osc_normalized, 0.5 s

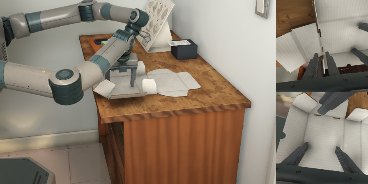R 634 -30 19, -7 42 -90, 99 16 0, 96. L 597 100 53, -50 -9 -86, 17 -98 0, 26. Base. Camera 658 -1579 682, 3 91 -41, 100 -4 0

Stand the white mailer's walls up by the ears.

[0.000, 0.000, 0.000, 0.000, 0.000, 0.000, -0.50, 0.339, 0.053, 0.338, 0.063, -0.379, -0.002, 0.52, 0.000, 0.000, 0.000]
